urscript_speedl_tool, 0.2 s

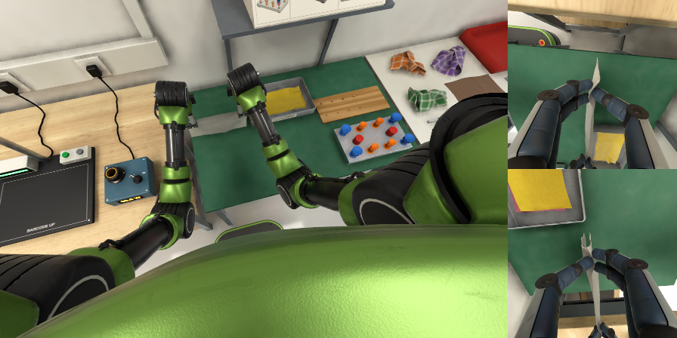R -47 673 507, 0 100 -1, 26 -1 -97, 0, tips 0 -7 143, 12 7 144, -12 8 145. L -238 673 456, 0 100 -1, -25 1 97, 0, tips 0 7 143, 12 -8 145, -12 -8 145. Base. Head -15 69. Camera 1630, 0 93 36, 100 0 0

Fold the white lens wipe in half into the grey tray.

speedl(in_tool([-0.002, 0.053, -0.012, 0.00, 0.00, 0.00]), a=5) # right
rq_move(255) # right
set_thumb([0.000, 0.000, 0.000]) # right
set_index([0.000, 0.000, 0.000]) # right
set_middle([0.000, 0.000, 0.000]) # right
speedl(in_tool([0.002, -0.051, -0.013, 0.00, 0.00, 0.00]), a=5) # left
rq_move(254) # left
set_thumb([0.000, 0.000, 0.000]) # left
set_index([0.000, 0.000, 0.000]) # left
set_middle([0.000, 0.000, 0.000]) # left
set_base([0.000, 0.000, 0.00])
set_head([0.00, 0.00])
